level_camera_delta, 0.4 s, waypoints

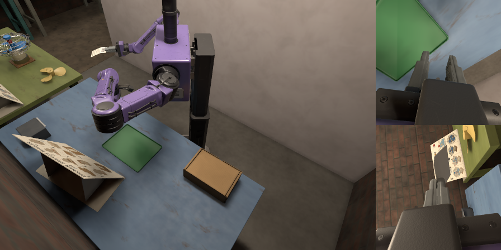R -551 841 1378, -99 0 -16, 0 100 0, 0. L -354 844 807, 0 100 0, -3 0 100, 30. Base. Camera 1017, 2 77 64, 100 -2 0

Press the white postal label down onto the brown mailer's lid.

R499500498500499499501 L501500498500500500500 B481500498
